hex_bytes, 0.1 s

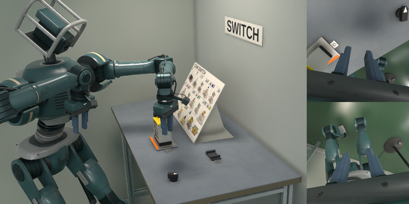R -309 563 1289, -14 99 9, -57 -1 -82, 33. L 12 644 1396, 0 100 0, -59 0 -81, 28. Base. Camera 1586, -2 35 94, 100 7 0

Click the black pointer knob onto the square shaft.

800800800800800800B258B290788A7F57F570BBEB800800800
